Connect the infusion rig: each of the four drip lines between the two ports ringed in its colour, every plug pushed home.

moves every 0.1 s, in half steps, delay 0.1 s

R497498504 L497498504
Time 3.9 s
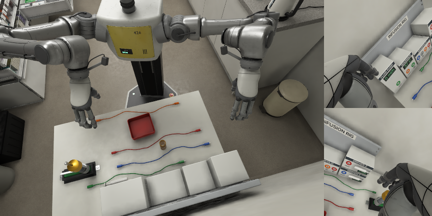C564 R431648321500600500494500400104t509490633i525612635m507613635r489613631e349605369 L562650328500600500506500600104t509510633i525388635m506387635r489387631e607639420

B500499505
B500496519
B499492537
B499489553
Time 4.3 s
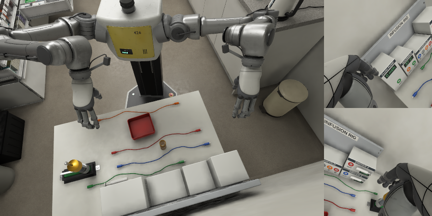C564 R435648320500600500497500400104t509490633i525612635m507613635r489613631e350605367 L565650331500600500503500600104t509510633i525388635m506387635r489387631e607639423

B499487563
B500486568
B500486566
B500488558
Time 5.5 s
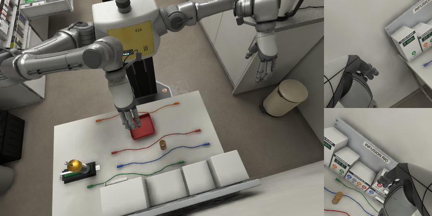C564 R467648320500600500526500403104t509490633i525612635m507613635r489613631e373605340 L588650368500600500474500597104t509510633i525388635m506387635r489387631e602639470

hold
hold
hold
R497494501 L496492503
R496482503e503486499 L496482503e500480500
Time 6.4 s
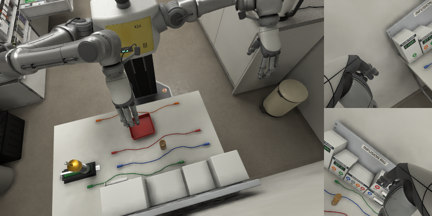C564 R467641320500600500526500403104t509490633i525612635m507613635r489613631e373600340 L588643368500600500474500597104t509510633i525388635m506387635r489387631e602634470

R497448501e503456499 L496448503e498444499
R497454501e504458497 L496454503e500452500
R496456503e504458497 L496456503e500454500
R496454503e503458499 L496454503e500452500
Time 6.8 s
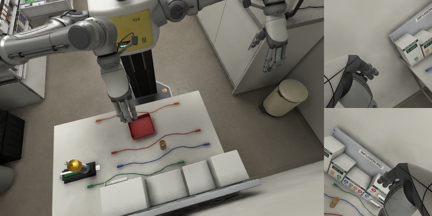C564 R467631320500600500526500403104t509490633i525612635m507613635r489613631e373590340 L588632368500600500474500597104t509510633i525388635m506387635r489387631e602623470

R496454503e503458499 L496454503e498450499
R496454503e503460499 L496454503e498450499
R496458503e504462497 L496456503e500454500
R497460501e504462497 L496458503e500456500
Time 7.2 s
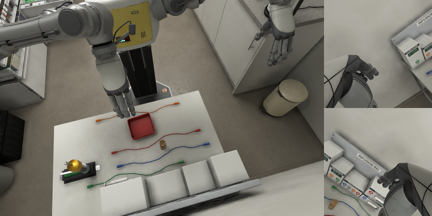C564 R467621320500600500526500403104t509490633i525612635m507613635r489613631e373581340 L588623368500600500474500597104t509510633i525388635m506387635r489387631e602614470

R497460501e504460497 L498458504e500456500
R496458503e503458499 L498458504e500454500
R496454503e501458498 L496456503e500452500
R496452503e503458499 L495452504e498450499
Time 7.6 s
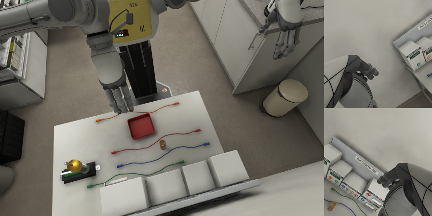C564 R467613320500600500526500403104t509490633i525612635m507613635r489613631e373572340 L588615368500600500474500597104t509510633i525388635m506387635r489387631e602606470

R496456503e504460497 L495454504e500452500
R496468503e503464495 L496466503e500462500
R497480501e503476495 L496480503
R497492501
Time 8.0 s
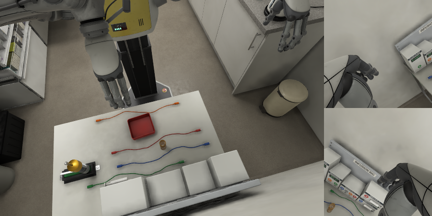C564 R467605320500600500526500403104t509490633i525612635m507613635r489613631e373564340 L588607369500600500474500597104t509510633i525388635m506387635r489387631e602597470

hold
hold
hold
hold
L496496503
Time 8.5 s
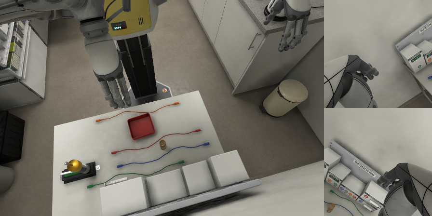C564 R467605320500600500526500403104t509490633i525612635m507613635r489613631e373562340 L588607368500600500474500597104t509510633i525388635m506387635r489387631e602597470

Li498500500m499513500r500505501
Li495500500m498542489r499529498
Li493500500m500559463r499563474
Li494500500m501547449r500561447
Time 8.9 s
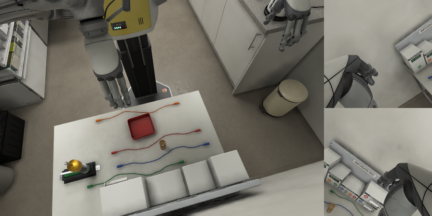C564 R467605320500600500526500403104t509490633i525612635m507613635r489613631e373562340 L588607368500600500474500597084t509510633i520387635m504432621r484424627e602596470

Lm502521460r506533450
Lr502507469
Lm500501494r500502491
Lr500500494
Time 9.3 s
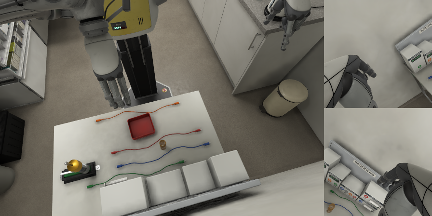C564 R467605320500600500526500403104t509490633i525612635m507613635r489613631e373562340 L588607368500600500474500597073t509510633i517388634m506453582r490457575e602596470

hold
Ri499500500m500495500r500499500
Ri496500500m499469495r499481501
Ri494500500m499443473r499449488
